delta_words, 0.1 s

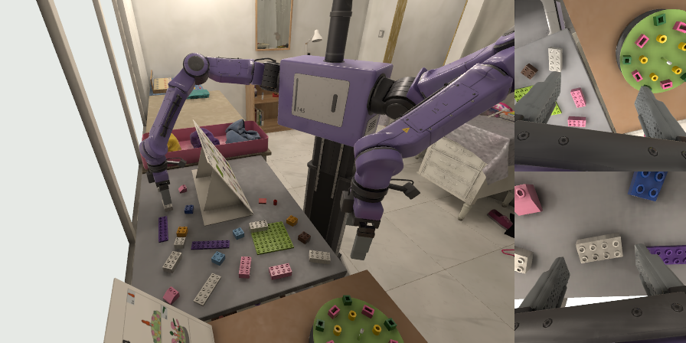R -366 607 802, 0 100 0, 46 0 -89, 83. L 227 434 416, 0 100 0, -19 0 -98, 94. Base. Camera 667, 0 53 85, 100 0 0

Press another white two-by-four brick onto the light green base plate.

R right 1 down 3 near 1 tipaway 0 L right 1 B500500500
